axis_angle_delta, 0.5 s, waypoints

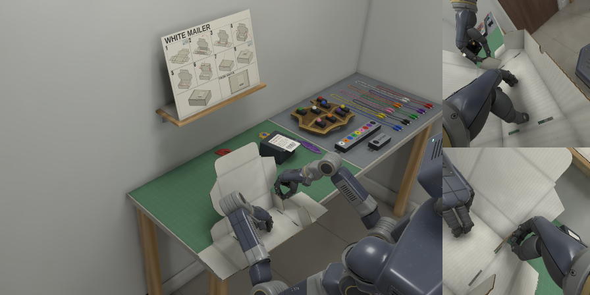R 593 -49 825, 9 16 -98, 95 28 14, 0, tips 16 43 121, 23 55 124, 6 54 123, -10 40 64, -21 39 58. L 539 117 778, 2 -1 -100, -7 100 -1, 77, tips 15 1 124, 23 -92 125, 6 -91 124, -10 -40 65, -22 -39 59. Base. Camera -263 921 1952, 64 -51 -58, -62 -78 1

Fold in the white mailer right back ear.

right position: 2.2 3.8 -0.8; rotation: -0.04 -0.85 -0.52 20.1; gripper: 1.5; thumb: 0.0 -1.0 0.3; index: 0.1 0.9 0.3; middle: 0.1 0.7 0.3; ring: 0.0 0.0 0.2; little: 0.0 0.0 0.2
left position: -0.1 0.1 -1.5; rotation: -0.51 0.86 -0.04 1.0; gripper: 7.6; thumb: 0.0 -0.2 0.0; index: 0.0 -0.1 0.0; middle: 0.1 -0.2 0.1; ring: 0.0 0.0 0.0; little: 0.0 0.0 0.0
